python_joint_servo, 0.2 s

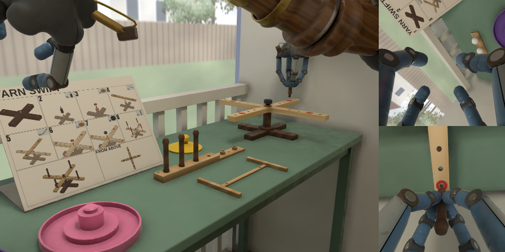R joints -95 -55 96 68 57 -82 38, 537 -753 191, 0 2 -100, 58 -82 -1, 10, tips 0 -15 179, 14 0 179, 0 15 180, -16 0 180. L joints 71 -24 -21 137 35 -80 -42, 505 419 357, 81 0 -58, -57 -14 -81, 70, tips 0 45 179, 45 0 179, 0 -45 179, -45 0 179. Torso joints 632. Base. Camera -20 666 382, 60 -76 -25, -79 -62 0
right.servo_j([-1.663, -0.968, 1.669, 1.179, 0.989, -1.431, 0.667])
right.gripper.move(0.010)
right.move_thumb(0.000, -0.015, 0.179)
right.move_index(0.014, 0.000, 0.179)
right.move_middle(0.000, 0.015, 0.180)
right.move_ring(-0.016, 0.000, 0.180)
left.servo_j([1.247, -0.412, -0.359, 2.399, 0.604, -1.403, -0.727])
left.gripper.move(0.070)
left.move_thumb(0.000, 0.045, 0.179)
left.move_index(0.045, 0.000, 0.179)
left.move_middle(0.000, -0.045, 0.179)
left.move_ring(-0.045, 0.000, 0.179)
torso.move(0.632)
base.move(0.000, 0.000, 0.000)

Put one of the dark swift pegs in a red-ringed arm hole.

right.servo_j([-1.663, -0.965, 1.662, 1.178, 0.976, -1.421, 0.666])
right.gripper.move(0.000)
right.move_thumb(0.000, -0.010, 0.178)
right.move_index(0.010, 0.000, 0.177)
right.move_middle(-0.001, 0.007, 0.176)
right.move_ring(-0.008, 0.000, 0.176)
left.servo_j([1.247, -0.412, -0.358, 2.399, 0.605, -1.404, -0.727])
left.move_index(0.044, 0.000, 0.179)
